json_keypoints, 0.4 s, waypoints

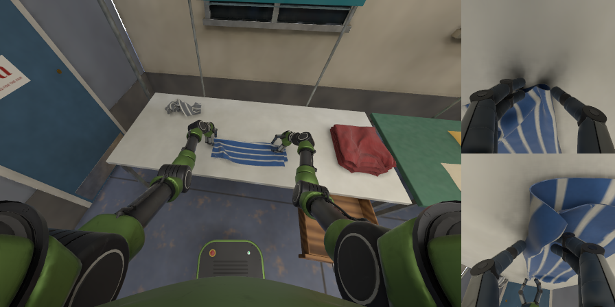R 726 -285 808, 16 47 -87, -98 -4 -20, 38, tips 0 -28 146, 12 26 147, -12 27 147. L 783 115 809, 14 -15 -98, 89 -41 20, 40, tips 0 29 146, 12 -28 147, -12 -28 147. Base. Head 0 55. Camera 108 -1 1612, 57 0 -82, 0 -100 0
{"right": {"points": [706.6, -341.7, 911.8, 754.4, -283.7, 813.8, 697.8, -285.8, 802.1], "thumb": [0.0, -28.1, 145.7], "index": [11.5, 26.4, 146.6], "middle": [-11.5, 27.3, 146.7]}, "left": {"points": [765.9, 133.7, 926.3, 810.2, 103.0, 815.0, 756.3, 127.5, 803.1], "thumb": [0.0, 29.4, 145.8], "index": [11.5, -28.3, 146.6], "middle": [-11.5, -28.0, 146.6]}, "base": [0.0, 0.0, 0.000], "head": [0.000, 0.960]}

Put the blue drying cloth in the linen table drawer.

{"right": {"points": [707.3, -342.1, 907.7, 756.1, -284.0, 810.0, 697.3, -286.2, 797.8], "thumb": [0.0, -28.9, 145.9], "index": [11.5, 29.2, 146.8], "middle": [-11.5, 28.4, 146.6]}, "left": {"points": [765.7, 151.7, 939.5, 810.2, 120.8, 828.2, 756.0, 145.5, 816.3], "thumb": [0.0, 29.1, 145.9], "index": [11.5, -28.7, 146.7], "middle": [-11.5, -28.2, 146.8]}, "head": [-0.001, 0.957]}
